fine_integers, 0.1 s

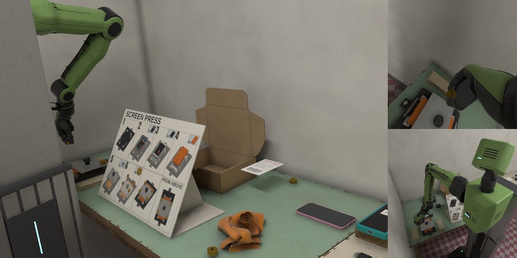R 270 -413 132, -14 -13 -98, 97 -24 -11, 16, tips 14 32 124, 23 64 125, 5 63 125, -10 43 55. Base. Camera -1065 423 528, 62 -74 -26, -78 -62 -10
26997,-41257,13219,24413,19330,-3063,1627,1425,3207,12376,2348,6352,12507,533,6316,12491,-999,4285,5546,0,0,0

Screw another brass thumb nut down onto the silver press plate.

26995,-41281,13102,24422,19324,-3072,170,1648,5092,11757,2216,5288,12132,533,5471,12156,-997,4288,5540,-406,-6,326
